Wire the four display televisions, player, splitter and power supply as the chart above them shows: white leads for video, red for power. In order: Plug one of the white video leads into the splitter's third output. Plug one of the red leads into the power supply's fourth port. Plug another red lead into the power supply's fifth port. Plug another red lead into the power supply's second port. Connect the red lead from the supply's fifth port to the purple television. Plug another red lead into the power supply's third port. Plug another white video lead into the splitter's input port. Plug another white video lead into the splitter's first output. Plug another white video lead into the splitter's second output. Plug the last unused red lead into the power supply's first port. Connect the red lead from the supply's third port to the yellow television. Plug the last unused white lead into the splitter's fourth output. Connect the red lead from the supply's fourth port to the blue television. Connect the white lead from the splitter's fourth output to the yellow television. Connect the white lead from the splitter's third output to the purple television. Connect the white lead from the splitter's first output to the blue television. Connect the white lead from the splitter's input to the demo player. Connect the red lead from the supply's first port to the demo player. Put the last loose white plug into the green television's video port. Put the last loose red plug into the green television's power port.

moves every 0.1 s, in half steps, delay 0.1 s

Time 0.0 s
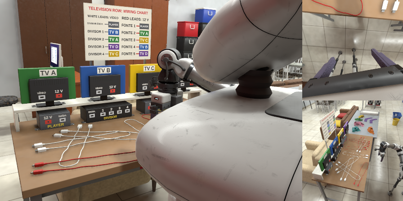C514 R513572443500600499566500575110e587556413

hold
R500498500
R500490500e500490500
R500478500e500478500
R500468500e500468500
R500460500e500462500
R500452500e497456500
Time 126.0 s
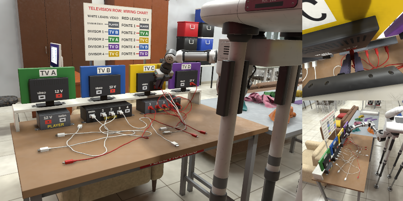C514 R512572626473586544586500552012e612520570

R500500506e503492497
R503500500
R503500497
hold
hold
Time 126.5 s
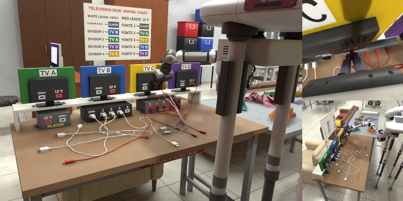C514 R512572626473585545586500552012e613519569

R500498500500500500500
hold
hold
hold
R501500499500500500515
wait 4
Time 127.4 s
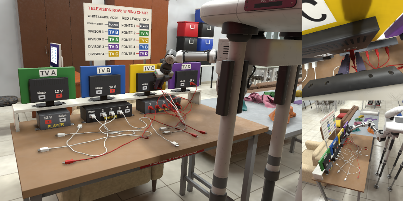C514 R512572626473585545586500552026e613519569

hold
R503494494
R513480479
R526466461500500500508
R540462438e548468467
R549472416499498499500e561468457
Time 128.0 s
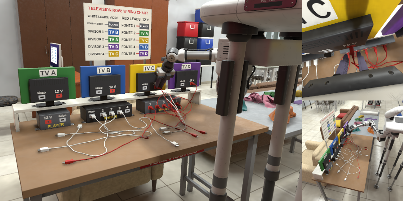C514 R515568622473585545586500552027e617517567

R553488394497492497500e570482451
R548510383494478497500e573504451
R529536381496456499500e571528455
R508556383499436499500
R491572388500422497500
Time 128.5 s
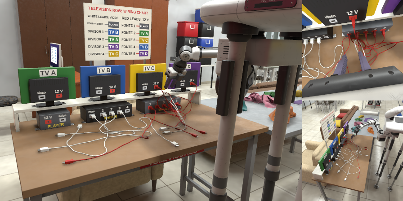C514 R527568594467586538576500565035e635515555

R481578392499414499500
R480580394499412499500e516576499
R481576398500418500500e506564503
R484564412500430500500e497552508
R486550432500444500500e490542513
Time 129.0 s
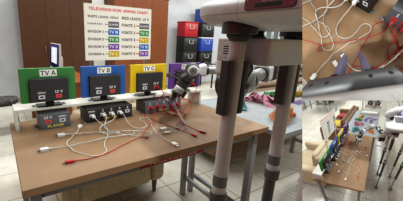C514 R524588565450587506510499599035e642534552

R492536455500462500500e490524510
R496522473499476499500e490512510
R499508487
hold
hold
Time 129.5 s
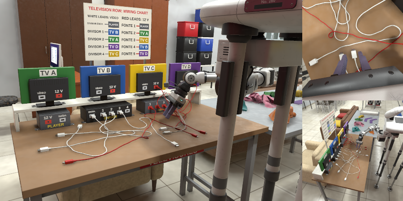C514 R522596554451587489478500597035e640540555

hold
R500520500
R500538500501502501500
R497550500
R497552500500502500500
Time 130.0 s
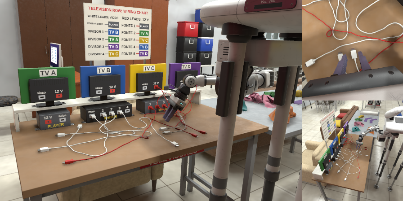C514 R522601554451586489479500598035e640543554

R500546500
R500538500
R500530500
R500524500500502500465
R501514501
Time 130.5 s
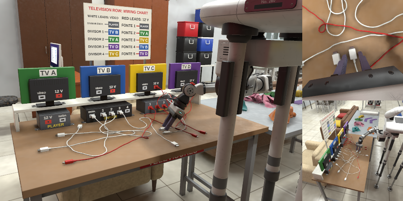C514 R521612554451586490479500598035e639550555

hold
hold
hold
hold
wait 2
R499482501501500499500e494480506
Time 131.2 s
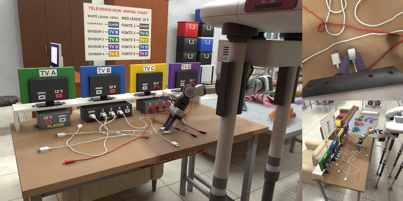C514 R522613554451586489480500598020e640551554

R497458503503502500500
R493428504503506500500
R487406507500514500500
R474392511499524499500
R462388518499536501500e466424525
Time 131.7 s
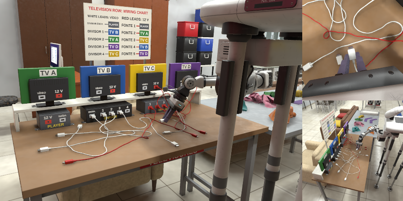C514 R520599555451587494485499599020e639543556

R445404526499554501500e443410536
R429430533499570501500
R420462536499580501500
R419490537499582501500
R419518540499582501500e352468550
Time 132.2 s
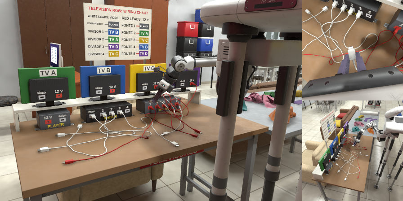C514 R505578562455587519538499593020e620522566

R420542545500580500500e348486542
R430570549501562501500e371520531
R442590555501540501500e404548522
R454594562500520500500e439556515
R461584566e459552510
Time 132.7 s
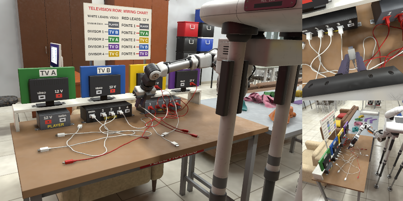C514 R485590575473587542584499554020e585523576

R464562566e469542505
R465542562e472530503
R474526548
R484516532
R494508517
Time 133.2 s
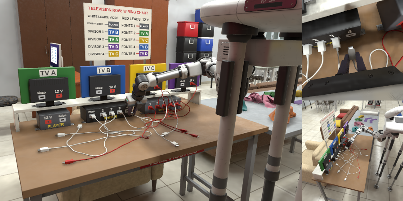C514 R475604591475587543586500552020e576532578

hold
hold
hold
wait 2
R500498508506500503500
R497494517510500504500
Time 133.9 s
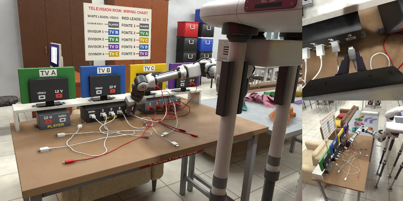C514 R474605593474587543586500552020e576533578

R496494518508500506500
R496496516507500504500
R496498513
R494498511
R493500510
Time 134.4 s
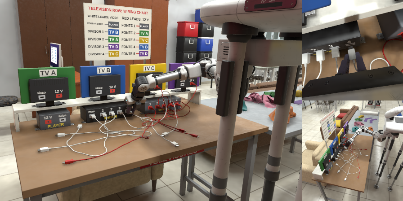C514 R473604598472583548586499552020e576534578

R493500513
R493500513e494496500
R490500515e492498500
R487500518e492500500
R487500518e492504500
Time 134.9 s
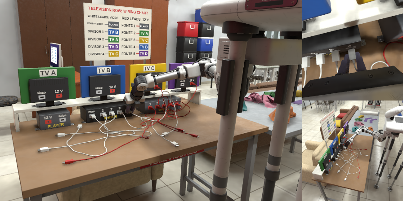C514 R472604600472583548586499551020e575534578

R489500517503500503500e497502500
hold
R497500506
R501500499
hold
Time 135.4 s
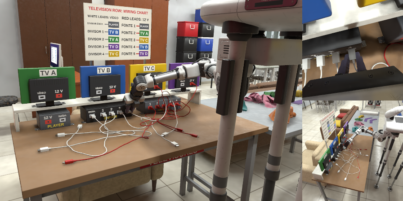C514 R471604601472583548586499551020e574534578

R500500497
hold
hold
R500500497500500500515
hold
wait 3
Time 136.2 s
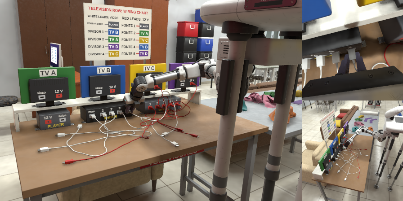C514 R471604601471582549586499551020e575534578

hold
R506490494
R513476479
R524462459497500500492e520470497
R536454440496500499500e530460496
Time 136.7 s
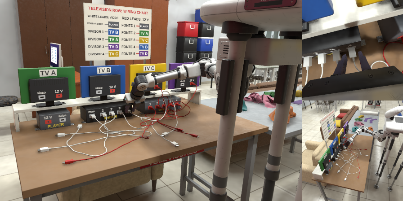C514 R472602598471582549586499551035e576533578

R549448424494496497500e538458493
R559448409493492496500e551458492
R564456409493474496500e575464488
R566466421494448494500e599472481
R564478443497428494500e618490474
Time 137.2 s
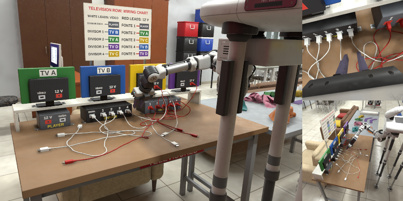C514 R486590578469585542581500559027e589522576

R554490464500418497500e618504469
R545498478500416500500e604514466
R543500483500416500500
R543502483500418500500
R543504483500420500500
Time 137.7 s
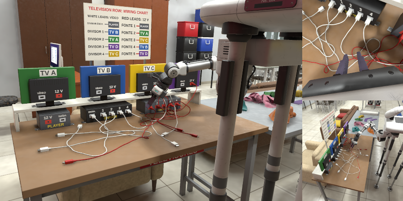C514 R500587567452587511521499598027e617523568

R541506485501418499500
R543508483501416499500
R544508482501416499500
R545510481501414499500e493542507
R545512481501414499500e476530513
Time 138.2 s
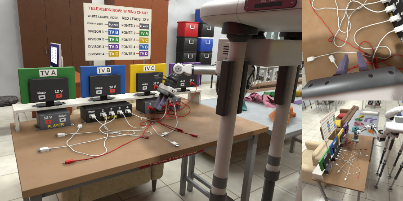C514 R511588563457587474448500585027e626538565

R545512481500414497500e473524515
R545514481500414497500e467514518
R547516482501414499500e464510518
R547514482501414499500e462506518
R545514483501414499500e466502517
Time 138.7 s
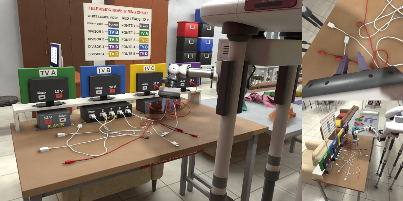C514 R524591557488586451403499522027e619544569

R545516483503414497500e463494517
R545516483501416499500e467464515
R541514485501422499500e474434511
R537512489501432499500e472440508
R528510492501446499500e482448504
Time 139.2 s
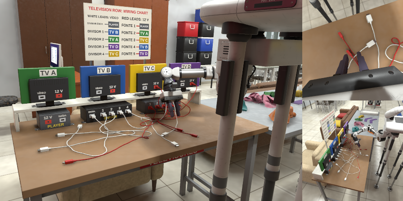C514 R536594553526587457415500448027e611537573

R518508493500464500500e487460501
R510504496500478500500e490478501
R504502499500490500500e497488500
Re500498500
hold
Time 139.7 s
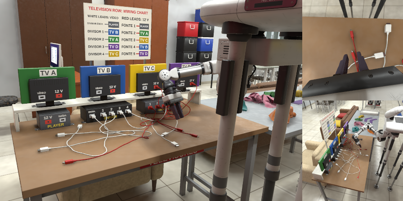C514 R541596552538587467435500424027e607528573

hold
R501516501500494500500
R503532500500490500500
R503542500500488500500
R503542500501488501500e487518504
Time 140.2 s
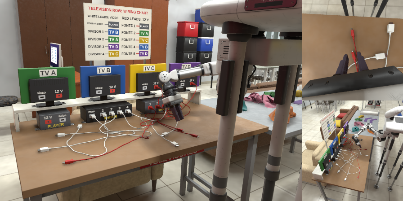C514 R541599552539587469438500422027e606531574

R501540501501492501500e494514503
R500534500
R500528500
R500520500
R500512500
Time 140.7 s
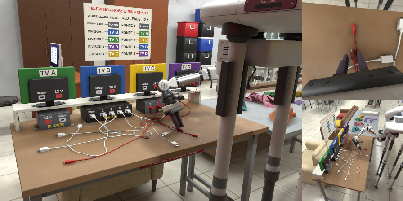C514 R541609552540587471442500418027e605536574

R500504500500500500473
hold
hold
hold
hold
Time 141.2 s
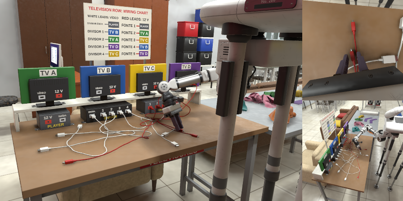C514 R541611552540587471442500418019e604537574

hold
hold
hold
R500478500
R497454500501506499500
R483436500500524497500e506466497
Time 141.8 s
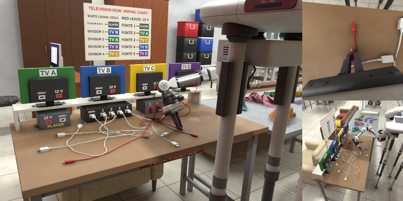C514 R541608552540587471442500419011e605536574

R466432503499546499500e500466497
R450446504497566500500e507476496
R441466505499580501500e510490496
R436474504499586501500e514496494
R435474505499586501500e518494493
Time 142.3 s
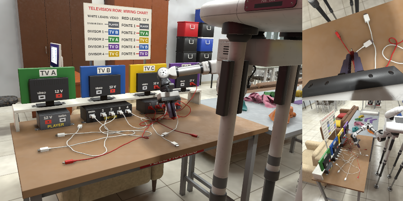C514 R530594553520587454408501461011e606529573

R438476505499586501500e521488490
R436474506499588501500e524478487
R436474506500588503500e523474486
R436474506500586503500e521466485
R436474506500586503500e514452483
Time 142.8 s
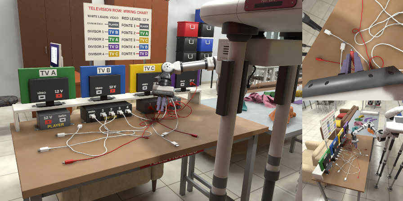C514 R512587554481587454408500539011e612525571

R438474505499586501500e504436482
R438474505499584501500e494442486
R438474505500582503500e487462493
R439474504500580503500e470442490
R442474504499578501500e442398475
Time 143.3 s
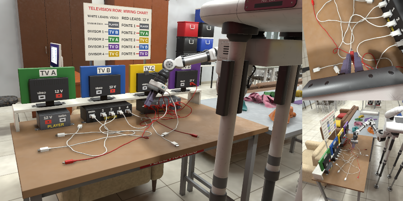C514 R495581556453586481463500593011e611511567

R446476502499574501500e425382464
R449478502499570501500e427422477
R452480502497568500500e432472499
R448480507497574500500e426510519
R442478509500580500500e411536532
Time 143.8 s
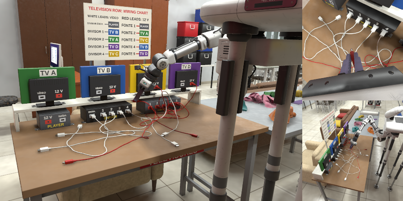C514 R482575557452587514529501596011e594491563

R433476518500584500500e392558539
R430478532499582501500e381576536
R430490552500564500500e394584529
R434500570500542500500e418562513
R444504577500522500500e446534502
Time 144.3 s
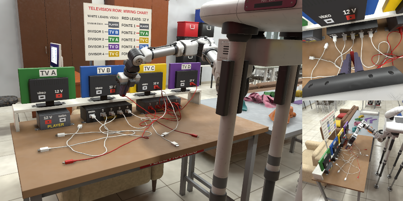C514 R463570566471587541581500558011e567507571

R454506573501510499500e466520500
R468506556e477516500
R480504537e489510500
R493504518
R499502507
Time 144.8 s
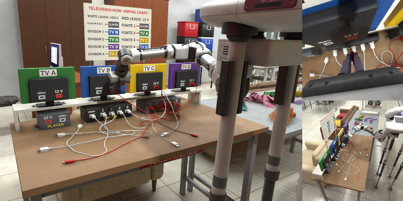C514 R454571580474587543586500552011e557513571

hold
R500500500
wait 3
R498496513
R498492524
R498494524
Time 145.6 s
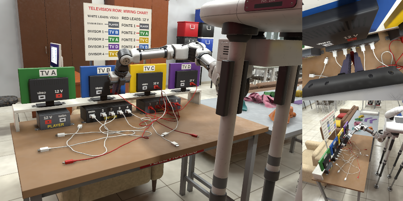C514 R453571582474586543585500552011e557514571

R497496520
R496498513
R494500508
R493500510500502500500
R493500513
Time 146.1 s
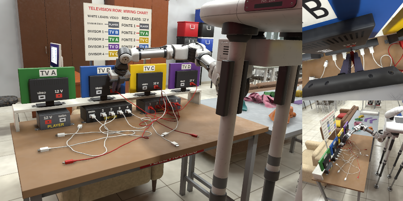C514 R452570586474587543585500552011e557515572

R493500513
R491500514
R490498518e492496497
R489498520
R490498518
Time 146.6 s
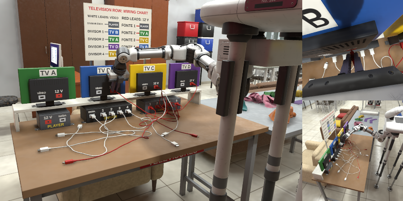C514 R451570589475587542586500551011e555515571

R493498515
R497498508
R500498503
R500498500
hold
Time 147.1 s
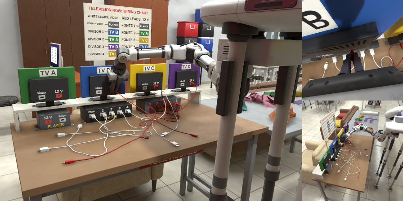C514 R451570589475587542586500551011e555515571

hold
R497498508
R493498513
R490498518507500504500
R489500520510500507500
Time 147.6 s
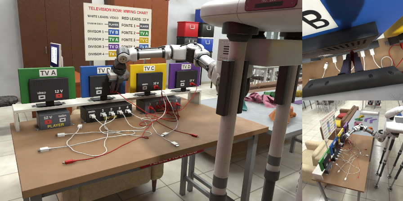C514 R451570589475587542586500551011e555515571

R489500520510500507500
hold
R493496515497500500500
R493496515490500496500
R493496515494500497500
